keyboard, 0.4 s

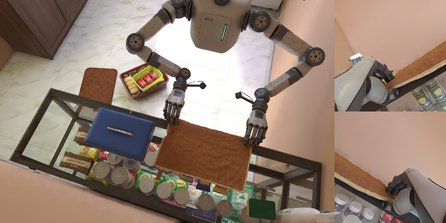R 10 965 380, -19 58 -79, -15 -82 -56, 19, tips 15 28 124, 21 61 125, 4 62 125, -13 61 122, -28 62 109. L 311 967 286, -30 56 -78, 18 83 53, 20, tips 15 -27 124, 21 -62 126, 4 -63 126, -13 -61 122, -28 -63 109. Camera 1949, -2 91 40, 100 3 0

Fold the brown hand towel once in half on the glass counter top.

R> r4 w2 x15 thumb -1 6 0 index 0 -7 0 middle 0 -6 0 ring 0 -6 0 little 0 -7 0 L> d1 r5 w2 x16 thumb 0 -6 0 index 0 8 0 middle 0 7 0 ring 0 6 0 little 0 7 0
